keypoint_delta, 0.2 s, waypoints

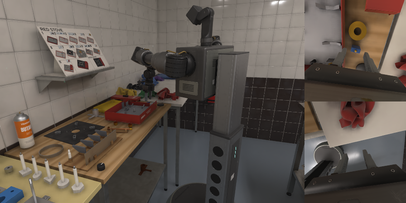R 302 381 1648, -8 99 15, 34 -11 93, 45. L -45 448 1510, -8 100 3, 49 1 87, 52. Camera 513, -1 30 95, 100 2 0

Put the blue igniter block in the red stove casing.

R503499502501501502501500502 L499503503500499501500500501
